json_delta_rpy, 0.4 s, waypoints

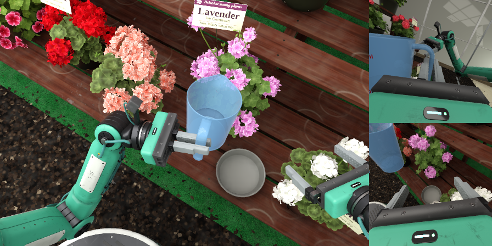R 613 -249 746, 48 64 -60, 81 -58 3, 110. L 511 -33 768, 29 -94 18, -95 -26 17, 10. Camera 317 -102 1348, 34 21 -92, 53 -85 0

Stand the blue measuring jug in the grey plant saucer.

{"right": {"position": {"x": 0.0, "y": 0.2, "z": 0.3}, "rotation": {"roll": 0.0, "pitch": -0.1, "yaw": 0.0}}, "left": {"position": {"x": 1.9, "y": -80.9, "z": -126.1}, "rotation": {"roll": 2.4, "pitch": -6.9, "yaw": 4.7}, "grip": 0.00}}
